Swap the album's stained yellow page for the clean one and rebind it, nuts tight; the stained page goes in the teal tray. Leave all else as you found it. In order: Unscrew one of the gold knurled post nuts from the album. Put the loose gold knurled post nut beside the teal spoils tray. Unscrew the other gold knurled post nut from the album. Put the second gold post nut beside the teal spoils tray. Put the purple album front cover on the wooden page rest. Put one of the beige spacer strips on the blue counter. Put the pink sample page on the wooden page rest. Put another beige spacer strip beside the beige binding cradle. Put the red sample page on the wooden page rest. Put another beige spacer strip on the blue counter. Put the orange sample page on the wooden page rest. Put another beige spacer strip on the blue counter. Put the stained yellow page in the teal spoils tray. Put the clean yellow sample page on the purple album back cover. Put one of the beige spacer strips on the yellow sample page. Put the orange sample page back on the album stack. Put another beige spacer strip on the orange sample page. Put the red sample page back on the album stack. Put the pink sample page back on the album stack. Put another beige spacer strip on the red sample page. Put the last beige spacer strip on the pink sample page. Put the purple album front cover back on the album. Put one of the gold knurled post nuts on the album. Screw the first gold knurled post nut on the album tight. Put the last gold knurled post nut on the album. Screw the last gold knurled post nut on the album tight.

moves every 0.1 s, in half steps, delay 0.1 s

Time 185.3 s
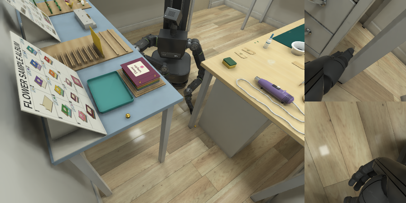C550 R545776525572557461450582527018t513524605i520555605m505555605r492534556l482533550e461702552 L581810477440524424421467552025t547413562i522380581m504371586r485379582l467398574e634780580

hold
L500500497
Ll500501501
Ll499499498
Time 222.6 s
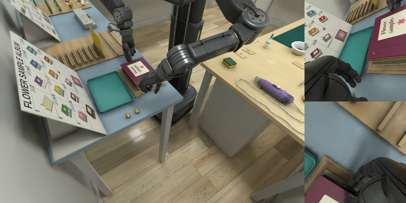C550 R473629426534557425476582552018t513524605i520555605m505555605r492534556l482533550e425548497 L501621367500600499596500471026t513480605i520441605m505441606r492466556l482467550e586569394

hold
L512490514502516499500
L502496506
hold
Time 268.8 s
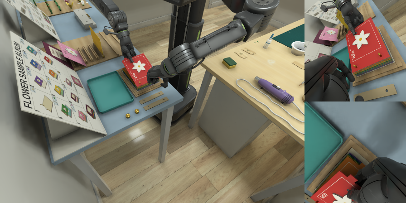C550 R476623415549528417489596526000t513536603i519544605m505544605r492534550l482533545e422564505 L507618371500600500582500443017t514482590i514440592m505463562r491466555l481466549e587556391

hold
Rr500501499l500501499 L500496503
hold
hold
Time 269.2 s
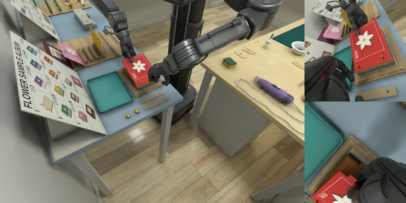C550 R476623415549528417489596526000t512536603i519544605m505544605r492535548l482534543e422564505 L507617371500600500584500446017t514482590i514440592m505463562r491466555l481466549e588555392

R500496503495500497500m498482489r499501499l500501499
R500494503490500495500
Re498504507
hold
hold
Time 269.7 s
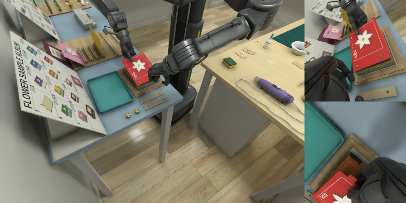C550 R476622415549524416491597523000t512536604i519544605m505544605r491535547l482535542e422565507 L507617372500600500584500446017t514482590i514440592m505463562r491466555l481466549e588555392

hold
hold
R500498503495500497500
R500496503492500494500
hold
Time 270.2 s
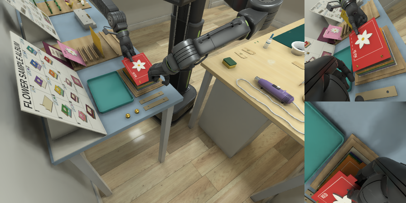C550 R476622415549522416492598521000t512536604i519544605m505544605r491535547l482535542e422565508 L507617372500600500584500446017t514482590i514440592m505463562r491466555l481466549e588555392

R501498504495500497500
hold
hold
R500498503
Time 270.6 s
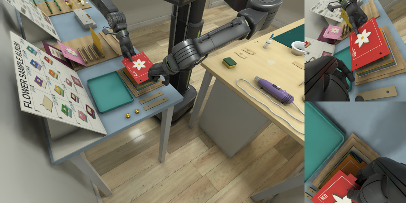C550 R476622415550519415494598519000t513536604i519544605m505544605r491535547l482535542e422566508 L507617372500600500584500446017t514482590i514440592m505463562r491466555l481466549e588555392

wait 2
R467480499500502500500
R435464495500504500500
R398448492499504498500 L497500508500504500500
R376440493496504498500 L491504518500508500500
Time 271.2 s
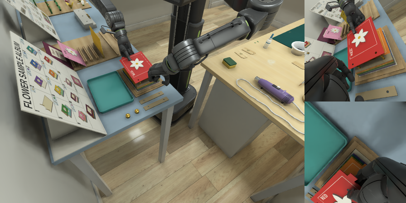C550 R472620414549519415494598519000t513536604i519544605m505544605r491535547l482535542e420564510 L507617371500600500584500446017t514482590i514440592m505463562r491466555l481466549e588555392

R361436497490500501500 L482512531500518500500
R355432505484498503500 L474518546500526500500
R354432520475492508500 L464526562500536500500
R355436534468490512500 L456532574500542500500e446518489
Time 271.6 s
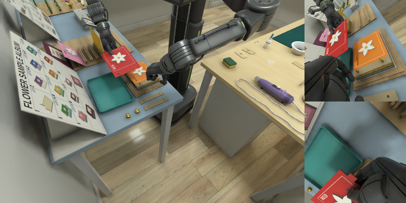C550 R451610413548516414494599515000t513536604i519544605m505544605r491535547l482535542e416559517 L505618375500600500580501440017t514482590i514440592m505463562r491466555l481466549e586556391

R358446553462488520500 L456538577500544500500e437518488
R361458568460488527500 L459540572500540500500e440520491
R367476584458490534500 L469544556500532500500
R372492596458494541500 L478546539500522500500
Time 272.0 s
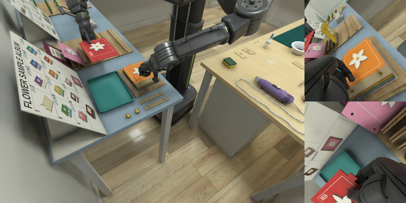C550 R428601419553505415485599496000t513536604i519544605m505543605r491535547l482535542e414561532 L498624386500600500564500423017t514482590i514440592m505463562r491466555l481466549e577559390

R378512604462498545500 L488534523
R383528610465504548500
R390544612471510549500
R393554612473516549500
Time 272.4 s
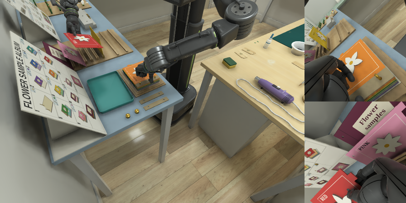C550 R408601435554499416464590475000t513536603i519544605m505543605r491535547l482535542e416567548 L495630391500600501556500417017t514482590i514440592m505463562r491466555l481466549e573562389

R398564611476520549500
R405566605479520547500
R431552577486516533500
R464530544493510519500t504531480m498483489r500501499
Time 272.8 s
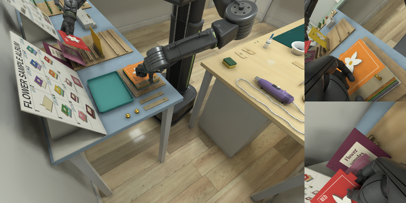C550 R388612454545500411437571468000t513536603i519544605m505543605r491535547l482535542e423577563 L495631391500600501556500417017t514482590i514440592m505463562r491466555l481466549e573562389

R487512516
hold
hold
hold
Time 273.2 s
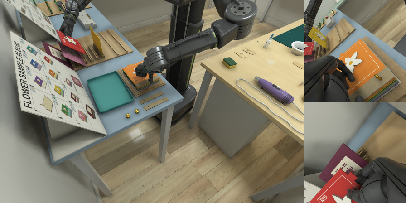C550 R385614457543501410432567469000t513536603i519544605m505543605r491536547l482535542e424578564 L495631391500600501556500417017t514482590i514440592m505463562r491466555l481466549e572562389

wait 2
R504496499 L503498500
hold
R504496499
hold
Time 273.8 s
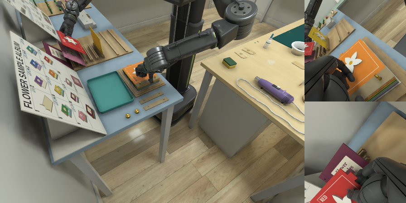C550 R385614457543501410432567469000t513536603i519544605m505543605r491536547l482535542e424578564 L495630391500600501556500417017t514482590i514440592m505463562r491466555l481466549e573562389

hold
hold
R504512502495500507500 L501508502
R508526503490498513500 L502514499497502500500
R512540505489498515500 L502520499
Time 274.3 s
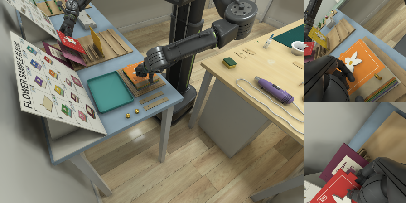C550 R386615457543501410431565468000t513536603i519544605m505543605r491536547l482535542e425580564 L495631391500600500556500417017t514482590i514440592m505463562r491466555l481466549e572563389

R512542508492500512500 L502520499t500498500i500503500l501501501
R514542507 L501516502t501495500i501505500
R512538508t502524487i498487494m499487493 Li501505500l501501501
R511528507t500509497i499496498m499495498 Li500505500
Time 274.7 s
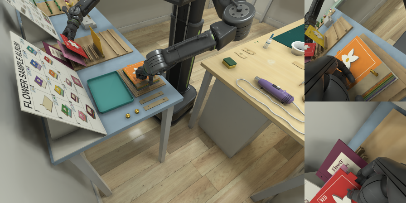C550 R387621457543499410428559465000t513536603i519544605m505543605r491536547l482535542e428586563 L495634391500600499555499417014t514480590i514443592m505463562r491466556l482467549e572564390

R510514505502500499500t500499500i499501500m501500500 Lt500498500i500505500
R505504503i498502500m500501499 Lt499503500i500505500
R503500503502500496500t500499499i500502500m501502499 Lt500501499i500501499
R501498502502500496500t500499500i500502500m500502500 Lt500497498i500503498m500500498r500500498l500500499
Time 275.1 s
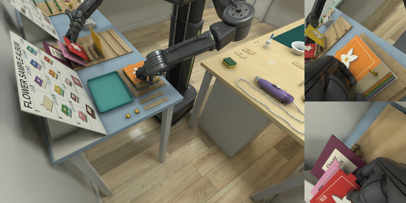C550 R388624458543500410428560465000t512533604i520546605m505545605r491536547l482535542e429588563 L495634391500600499555499417010t514478591i515447592m505463562r491466556l482467550e572564390

R501498504503500495500t500495500i499506500m501507500r500499501l500500501 Lm500500497l500500498
R491498523506500495500t500492500i499508500m500509500l500499503 Lt500496499i500504498r500500497
R478498545509498492500t500493500i500506500m500507500r500500504l500498505e487470516 Li501505498m500500497l501500498
R474494559511496488500r500499503l500499503 Lr500500498l501500498
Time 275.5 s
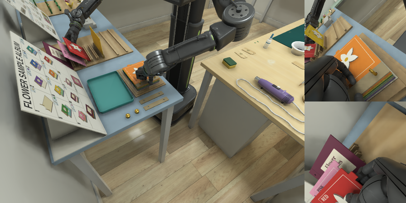C550 R388625459543500410429562466010t512529604i519551605m506551605r491535547l482535543e429587564 L495634391500600499555499417009t514477590i515447591m505463560r492466554l482467548e571564390

R480486559513494484500t500498501r500499505 Lm500500497r500500498
R502472546512490480500r500499504l501500501 Lr500500498l500500498
R523458527512488474500r500499504
R547448497512484468500r500500502l500500501 L501494502m500499498r500500498l500499498
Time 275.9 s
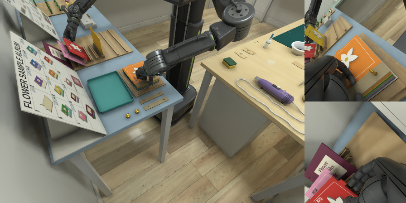C550 R385622468546502411437571469017t512524605i519554605m505555605r492534553l482533547e426578569 L495634391500600499555499417009t514477591i515447592m505463556r492466551l482467546e572564390

R563444470516484463500r500500502l500500501 L501490502
R570446438519484460500r500500501l500500501
R569454415523488462500l500500501
R568464395528490465500l500500501 L503496500r500499499l500499500
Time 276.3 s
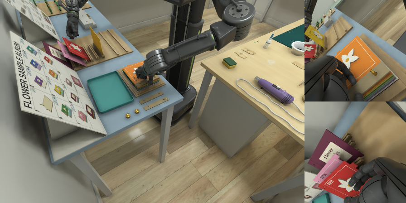C550 R393615465553500415452583470017t512524605i519554605m505555605r492534555l482533548e423573568 L495633391500600499555499417010t514477591i515447592m505462554r492466549l482466544e572564390

R563474383534494469500
R561484374536496472500
R560492373539500475500l501500501
R563500373540504479500
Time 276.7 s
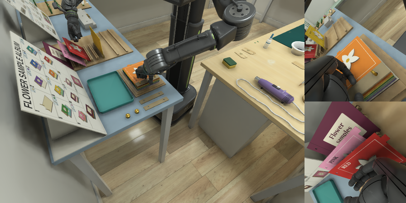C550 R404610447557503418471594483017t512524605i519554605m505555605r492534556l482533549e418571555 L495633391500600499555499417010t514477591i515447592m505462554r492465549l482465544e572563390

R567506375541506483500
R575514381542508485500
R584518389543510489500e508474359
R596524405544512494500
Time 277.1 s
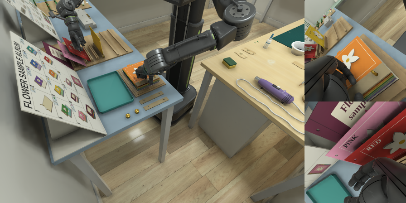C550 R414612427556515419482598505017t512524605i519554605m505555605r492534556l482533550e416569533 L495633391500600499555499417010t514477591i515447592m505462554r492465548l482465544e572563390

R605528423543514498500
R618532450539514503500
R625534475536514509500
R629534503532514512500
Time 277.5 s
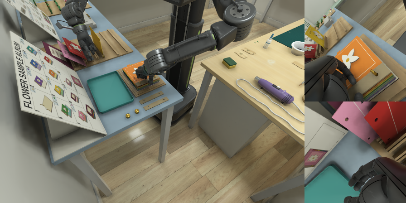C550 R430617413552533421485594530017t512524605i519554605m505555605r492534556l482533550e419565515 L495633391500600499555499417010t514477591i515447592m505462554r492465548l482465544e572563390

R628532527527514516500
R624530547521514516500
R616528556517512517500
R599530555513510515500
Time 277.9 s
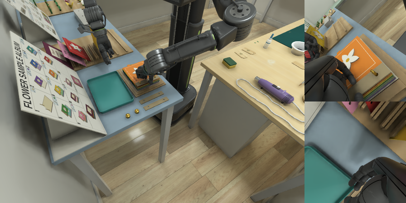C550 R450623415542549424481587545017t512524605i519554605m505555605r492534556l482533550e421562508 L495633391500600499555499417010t514477591i515447592m505462554r492465548l482465544e572563390

R580530542508508512500
R558532522505504506500
R539532506504502505500
R521524500
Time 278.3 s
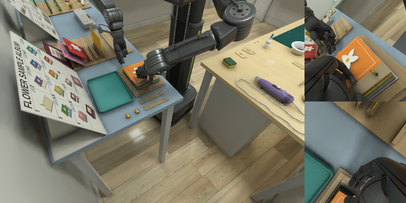C550 R464629422534556425477583551017t512524605i519554605m505555605r492534556l482533550e422563505 L495633391500600499555499417010t514477591i515447592m505462554r492465548l482465544e572563390

hold
hold
L500498503
hold
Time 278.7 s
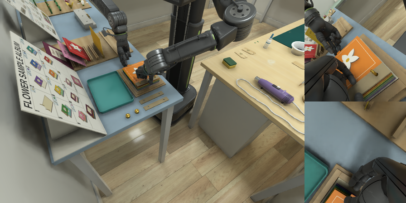C550 R467632422534557425476582552017t512524605i519554605m505555605r492534556l482533550e424564503 L495633391500600499555499417010t514477591i515447592m505462554r492465548l482465544e572563390

hold
hold
hold
R498500504 L498498504
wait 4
L500496503502500496500
L500492503505500493500
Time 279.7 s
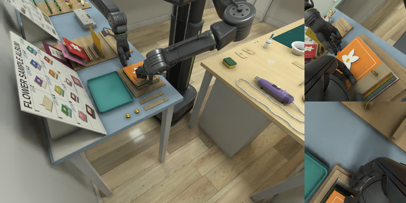C550 R466632422534557425476582552017t512524605i519554605m505555605r492534556l482533550e424564503 L495633391500600499555499417010t514477591i515447592m505462554r492465548l482465544e572563390

L498488501505500493500
L500482503
L500478503
L501474502
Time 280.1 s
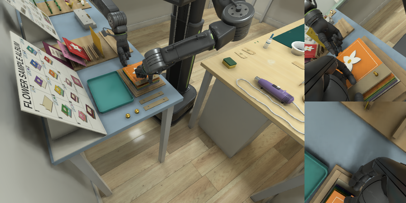C550 R466632422534557425476582552017t512524605i519554605m505555605r492534556l482533550e424564503 L495631391503600502555500417010t514477591i515447592m505462554r492465548l482465544e571563389

L501474502
L501476502
L500482503
L500490503
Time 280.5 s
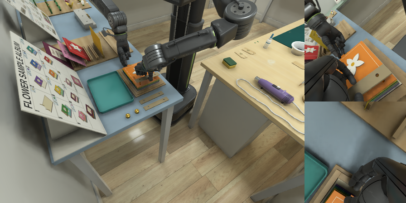C550 R466632422534557425476582552017t512524605i519554605m505555605r492534556l482533550e424564503 L495628391503600502555500417010t514477591i515447592m505462554r492465548l482465544e571562389

hold
hold
R503498497 L509488492
R508500494 L517482480
R509500489 L531480468
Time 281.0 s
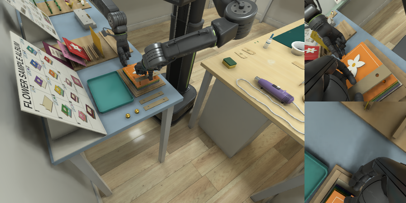C550 R466632422534557425476582552017t512524605i519554605m505555605r492534556l482533550e424564503 L495627391503600502555500417010t514477591i515447592m505462554r492465548l482465544e572561389

R511500488 L546488461e524486501
R508490491 L562500458498498501500
R505478496499500498500 L574512458497498503500i501504499r500499500
R506470495490500495500e494488505 L585526461
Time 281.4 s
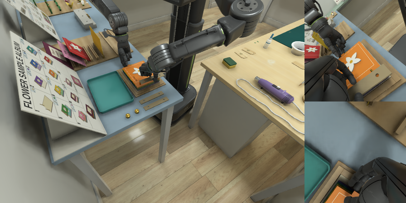C550 R468632420534557425476582552017t512524605i519554605m505555605r492534556l482533550e425565501 L501625385503600502555500417010t514477591i515447592m505462554r492465548l482465544e576559389

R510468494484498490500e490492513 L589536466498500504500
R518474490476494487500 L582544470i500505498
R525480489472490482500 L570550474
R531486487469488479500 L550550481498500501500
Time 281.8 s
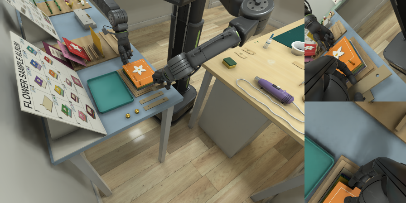C550 R470627418538549421480587544017t512524605i519554605m505555605r492534556l482533550e424564504 L516631378501600501556500417009t514476591i515447592m505462554r492464549l482465544e586560392

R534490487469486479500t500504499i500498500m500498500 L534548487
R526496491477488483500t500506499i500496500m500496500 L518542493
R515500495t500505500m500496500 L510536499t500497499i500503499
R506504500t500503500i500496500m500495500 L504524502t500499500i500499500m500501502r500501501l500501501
